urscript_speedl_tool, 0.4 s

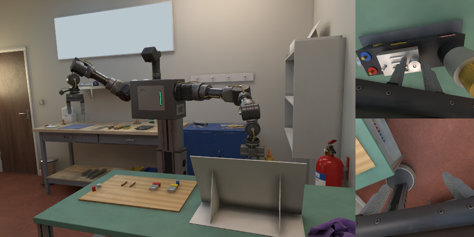R -659 167 1682, 0 100 0, -88 0 47, 110. L 350 440 1248, 0 100 0, 94 0 -35, 34. Base. Camera 557, -1 14 99, 100 4 0

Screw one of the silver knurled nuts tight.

speedl(in_tool([0.000, 0.000, 0.000, 0.00, 0.00, 0.00]), a=5) # right
rq_move(0) # right
speedl(in_tool([0.000, 0.000, 0.000, 0.00, 0.00, -0.18]), a=5) # left
rq_move(255) # left
set_base([0.000, 0.000, 0.000])
